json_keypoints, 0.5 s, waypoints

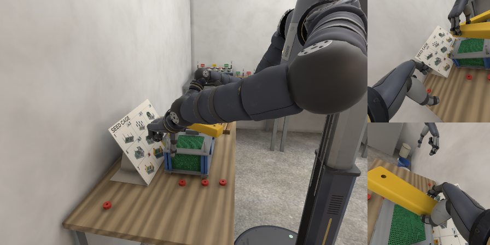R 489 -62 252, 7 15 -99, 43 89 17, 49, tips 15 14 124, 24 78 125, 7 78 125, -10 40 59, -20 38 54. L 502 251 290, 17 -17 -97, -70 67 -24, 74, tips 15 -2 124, 24 -91 125, 6 -91 125, -10 -41 66, -22 -39 59. Base. Camera 293 863 647, 21 -89 -40, -98 -21 -3
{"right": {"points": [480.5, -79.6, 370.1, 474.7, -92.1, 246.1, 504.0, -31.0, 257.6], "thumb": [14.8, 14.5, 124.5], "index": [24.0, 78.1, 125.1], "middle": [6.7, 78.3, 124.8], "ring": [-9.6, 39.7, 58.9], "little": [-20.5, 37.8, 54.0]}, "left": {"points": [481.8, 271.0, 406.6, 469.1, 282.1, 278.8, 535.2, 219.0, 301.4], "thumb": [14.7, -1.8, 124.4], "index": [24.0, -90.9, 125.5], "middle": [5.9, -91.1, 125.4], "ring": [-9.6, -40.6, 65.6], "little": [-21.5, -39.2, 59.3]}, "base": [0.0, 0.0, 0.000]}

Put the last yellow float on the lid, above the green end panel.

{"right": {"points": [528.9, -33.3, 355.5, 528.2, -38.6, 232.6, 532.5, 14.3, 242.1], "thumb": [17.1, 44.1, 117.4], "index": [22.5, 62.6, 122.3], "middle": [6.1, 63.7, 121.1], "ring": [-9.8, 40.0, 58.5], "little": [-19.9, 37.7, 54.1]}, "left": {"points": [481.8, 270.9, 406.5, 468.9, 282.1, 278.7, 535.3, 218.7, 301.4], "thumb": [14.8, -1.9, 124.4], "index": [24.0, -91.1, 125.5], "middle": [5.9, -91.3, 125.5], "little": [-21.3, -39.0, 58.8]}}
